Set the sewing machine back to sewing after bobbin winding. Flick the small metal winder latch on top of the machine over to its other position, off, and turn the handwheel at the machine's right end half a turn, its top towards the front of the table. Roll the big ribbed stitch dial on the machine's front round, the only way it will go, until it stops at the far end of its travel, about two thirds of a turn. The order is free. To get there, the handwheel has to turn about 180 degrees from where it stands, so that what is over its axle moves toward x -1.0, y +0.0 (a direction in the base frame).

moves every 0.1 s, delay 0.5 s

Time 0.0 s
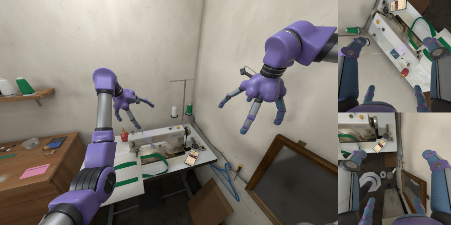C529 R588561359506596527586509449195t500390679i609500679m500609679r391500679 L449586403525587543531535411196t500610679i610500679m500390679r390500679

hold
R494507506501501501500
R486518516504503502500
R479528523506504504500
R476533526507505505500
R475535528508505507500 L505499502503504499500
R473536529509505508500 L512497505508509497500
R474538530510505509500 L518497508511513495500
R475538530510505509500 L521497510512514495500
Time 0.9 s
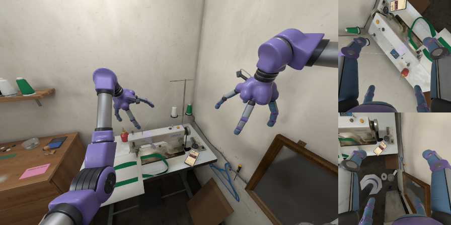C529 R583568365505595531584513447195t500390679i609500679m500609679r391500679 L450586403525587543531535411196t500610679i610500679m500390679r390500679

R476539530510505510500 L523498511512514495500
R477539530510504511500 L526498512512514495500
R479540530509503512500 L527500513512514494500
R481541531508503512500 L527501514513513494500
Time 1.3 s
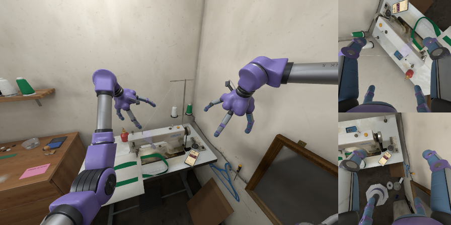C529 R572583377498591542577528443195t500390679i609500679m500609679r391500679 L454584405534581548522542412196t500610679i610500679m500390679r390500679

R483542531507502512500 L527503515513513495500
R485542530506501513500 L528503515513513495500
R489541528504500513500 L527505515513512495500
R492538526502498512500 L525507514513511495500
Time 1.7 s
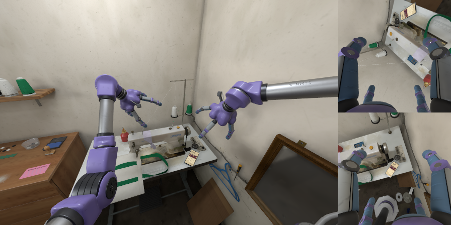C529 R561601392487583554566548442195t500390679i609500679m500609679r391500679 L467583411551568552506558419196t500610679i610500679m500390679r390500679

R495536525500497511500 L525508514513511495500
R498535526498497510500 L525510515514511495500
R500530524498497509500 L523511514513510496500
R502520517498497506500 L516510510510506497500
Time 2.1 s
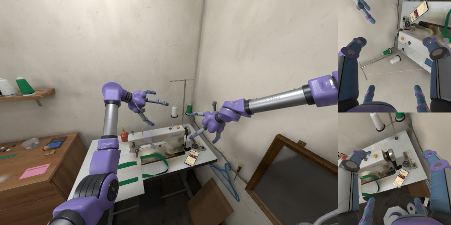C529 R556617403476577559557561445195t500390679i609500679m500609679r391500679 L478584417563556553497571429196t500610679i610500679m500390679r390500679

R504512510497498503500 L510507507507504498500
R504508507496498502500 L507506505506503499500
R503509507496498502500 L506506506505503499500
R503510507497498502500 L508506505505502498500
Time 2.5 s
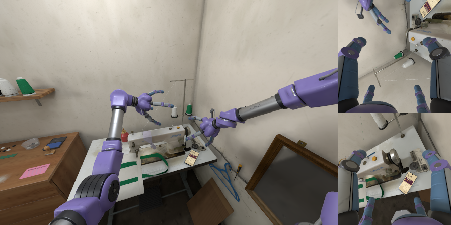C529 R553632414461573556549568445195t500390679i609500679m500609679r391500679 L489588423576540551491584447196t500610679i610500679m500390679r390500679

R504511509496498502500 L509508507508503498500
R508513512492497502500 L512514512513504498500
R511515513489496501500 L512517516517503498500
R514513512487496499500 L511518515518501499500
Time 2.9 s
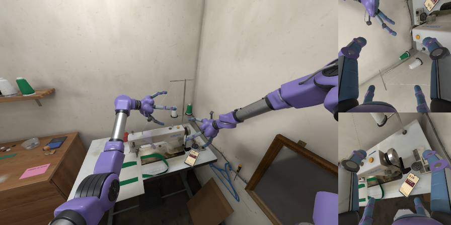C529 R554636417457574551548567444195t500390679i609500679m500609679r391500679 L493590426579535551491588454196t500610679i610500679m500390679r390500679

R515509509486496497500 L508516514519500499500
R515506506486497495500 L506515513519498499500
R512504503489498495500 L503512510515496500500
R506501501494499497500 L501506504508497500500
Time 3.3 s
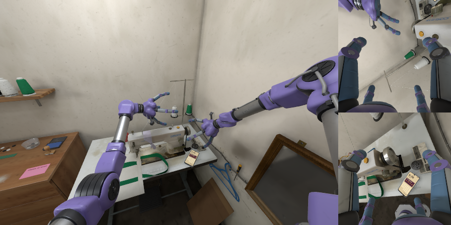C529 R557641421453578542550562439195t500390679i609500679m500609679r391500679 L497595430582524552491595470196t500610679i610500679m500390679r390500679

hold
hold
hold
L503510502
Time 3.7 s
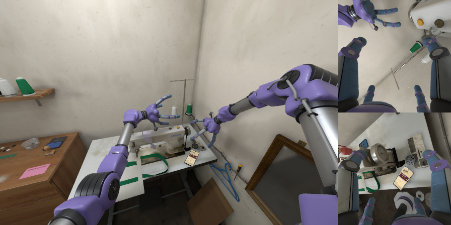C529 R564645423456587523556546431195t500390679i609500679m500609679r391500679 L500600436580509559492600497196t500610679i610500679m500390679r390500679

L506519504
L508519505500499500500
L509514505
L510508505500499501500
L510505505
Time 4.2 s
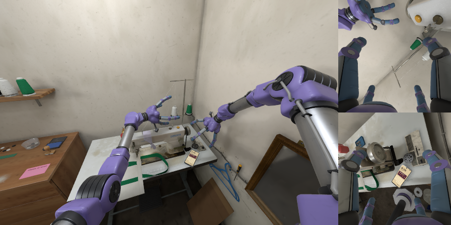C529 R564645423457587522556545431195t500390679i609500679m500609679r391500679 L500601436580508559492600497196t500610679i610500679m500390679r390500679

L510502504
L509501503
L509500503
L509500502
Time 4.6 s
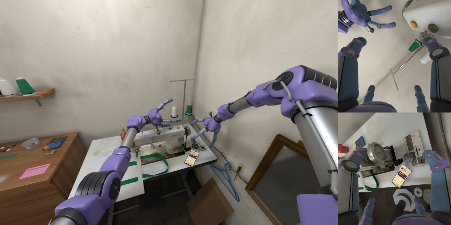C529 R564645423457587522556545431195t500390679i609500679m500609679r391500679 L504608439580508560492600497196t500610679i610500679m500390679r390500679

L504498501
L496498499
L490496496
L485493495
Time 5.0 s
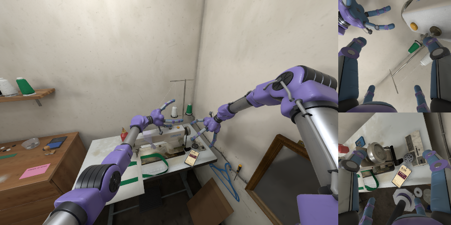C529 R564645423457587522556545431195t500390679i609500679m500609679r391500679 L507609440579509560491600497196t500610679i610500679m500390679r390500679

L483491494
L485491495
L491495497
hold
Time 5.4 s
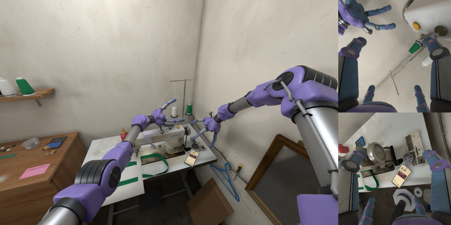C529 R564645423457587522556545431195t500390679i609500679m500609679r391500679 L507608440579509560491600497196t500610679i610500679m500390679r390500679

L500500500
hold
hold
R496509500 L495500486504504498500
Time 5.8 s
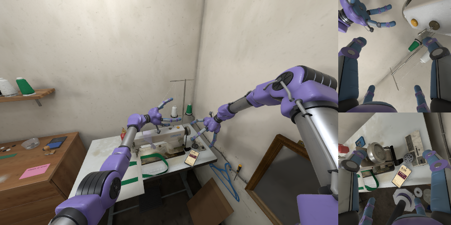C529 R564645423457587522556545431195t500390679i609500679m500609679r391500679 L501605438579509560491600497196t500610679i610500679m500390679r390500679

R492518500 L490500472509509497500
R491521500 L486504462511511497500
R493518501 L488504458513511497500
R497515500 L489509454514511497500
